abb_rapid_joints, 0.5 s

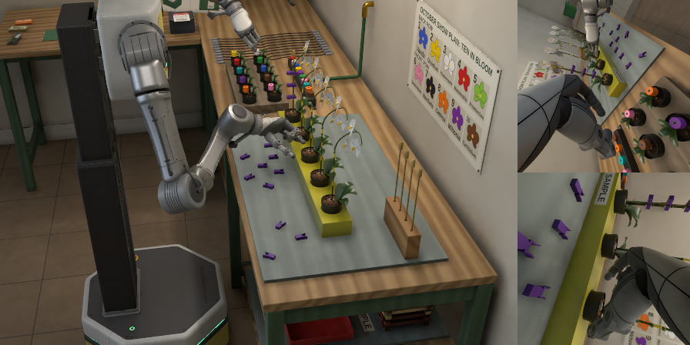R joints 7 34 -57 123 -32 -64 -1, 513 -149 92, 70 -45 -55, 54 84 0, 55, tips 11 2 134, 16 100 136, 7 47 80, -11 43 71. L joints 22 108 -47 138 103 -15 -66, 463 378 220, 50 4 -87, -8 100 0, 13, tips 16 -30 123, 18 -71 124, 7 -47 80, -11 -44 71. Torso joints 813. Base. Camera 133 -1901 1163, 12 83 -54, 99 -16 -2
T_ROB_R: MoveAbsJ [7.4,33.8,-56.9,123.3,-32.5,-63.8,-1.1], vmax, fine, tool0;
T_ROB_R: g_MoveTo 54.6;
T_ROB_R: Set_thumb [10.7,2.3,134.3];
T_ROB_R: Set_index [15.7,99.5,135.5];
T_ROB_R: Set_middle [7.0,46.8,79.8];
T_ROB_R: Set_ring [-10.8,43.0,71.1];
T_ROB_L: MoveAbsJ [22.3,108.5,-47.0,138.3,102.5,-14.8,-65.9], vmax, fine, tool0;
T_ROB_L: g_MoveTo 12.8;
T_ROB_L: Set_thumb [16.2,-29.8,122.5];
T_ROB_L: Set_index [18.2,-70.9,123.9];
T_ROB_L: Set_middle [7.1,-46.7,80.2];
T_ROB_L: Set_ring [-10.7,-43.6,71.1];
Set_torso [813.0];
Set_base [0.0,0.0,0.0];

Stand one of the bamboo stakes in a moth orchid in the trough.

T_ROB_R: MoveAbsJ [9.8,32.1,-56.6,129.3,-29.3,-71.7,-5.0], vmax, fine, tool0;
T_ROB_R: g_MoveTo 44.1;
T_ROB_R: Set_thumb [12.7,10.5,131.3];
T_ROB_R: Set_index [16.7,90.0,130.5];
T_ROB_R: Set_middle [7.0,47.6,79.2];
T_ROB_R: Set_ring [-10.8,43.0,71.2];
T_ROB_L: MoveAbsJ [22.3,108.5,-47.1,138.2,102.7,-14.8,-66.1], vmax, fine, tool0;
T_ROB_L: g_MoveTo 12.4;
T_ROB_L: Set_thumb [16.3,-29.7,122.5];
T_ROB_L: Set_middle [7.1,-46.3,79.8];
T_ROB_L: Set_ring [-10.7,-43.7,71.1];
Set_base [0.0,0.1,0.0];
